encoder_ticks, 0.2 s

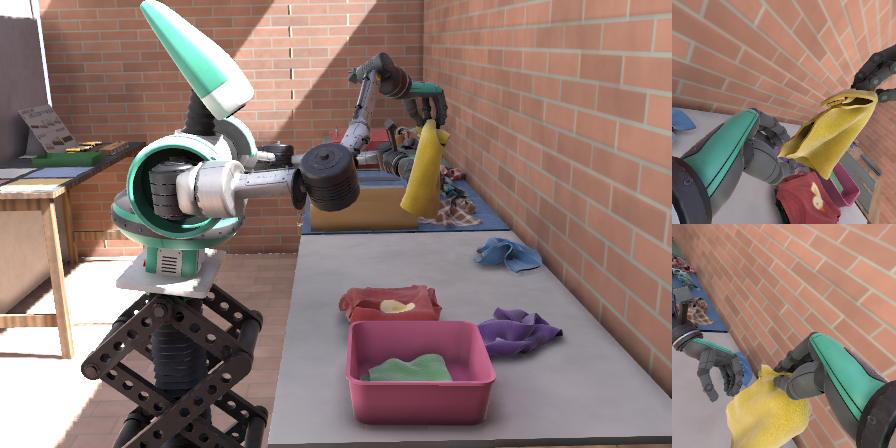R joints 101 17 -59 91 58 -69 34, 566 102 409, 34 26 -90, 71 55 43, 1, tips 15 36 125, 22 52 126, 1 52 126, -12 44 120, -27 49 109. L joints 62 65 -52 96 144 -40 10, 560 157 262, -15 -96 -25, -98 17 -5, 28, tips 15 -25 124, 21 -68 126, 4 -68 125, -12 -69 121, -28 -70 109. Torso joints 223. Base. Camera 349 -1437 600, 0 96 -27, 100 0 -2
3202,2244,1372,3088,2709,1260,2439,1,15,36,125,22,52,126,1,52,126,-12,44,120,-27,49,109,2754,2790,1456,3137,3683,1598,2159,28,15,-25,124,21,-68,126,4,-68,125,-12,-69,121,-28,-70,109,223,0,0,2048

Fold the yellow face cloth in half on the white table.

3202,2244,1372,3088,2709,1260,2439,0,20,75,105,18,27,114,5,39,119,-12,43,119,-28,49,109,2752,2778,1445,3159,3662,1630,2174,28,15,-25,124,21,-68,126,4,-68,125,-12,-69,121,-28,-70,109,223,0,0,2048
